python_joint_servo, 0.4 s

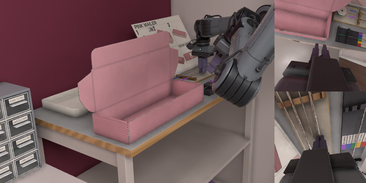R joints 48 5 9 38 34 -84 51, 643 -382 30, 0 -1 -100, -100 8 0, 5. L joints 27 17 -66 118 4 -99 61, 422 -17 148, 56 -2 -83, -4 -100 0, 14. Torso joints 511. Base. Camera -98 1099 464, 58 -75 -31, -80 -60 -5
right.servo_j([0.833, 0.092, 0.153, 0.655, 0.595, -1.470, 0.889])
right.gripper.move(0.005)
left.servo_j([0.475, 0.297, -1.156, 2.064, 0.077, -1.722, 1.068])
left.gripper.move(0.014)
torso.move(0.511)
base.move(0.000, 0.000, 0.000)

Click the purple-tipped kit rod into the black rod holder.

right.servo_j([0.785, 0.102, 0.082, 0.795, 0.672, -1.585, 0.851])
right.gripper.move(0.000)
